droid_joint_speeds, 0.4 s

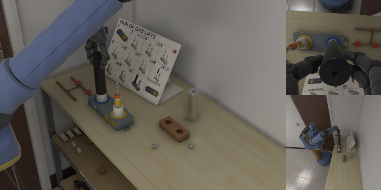R joints 134 21 -117 119 -62 31 98, 618 -18 239, -1 0 -100, 5 100 0, 39, tips 0 -31 176, 15 30 178, -15 30 178. Torso joints 552. Base. Camera -178 -1323 1114, 51 64 -57, 78 -62 0

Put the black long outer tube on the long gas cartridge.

[-0.03, 0.00, 0.00, 0.01, 0.01, -0.04, 0.01, 0.84, 0.000, 0.000, 0.000, 0.000, 0.000, 0.000, 0.000, 0.000, 0.000, 0.000, 0.000, 0.000, 0.000]
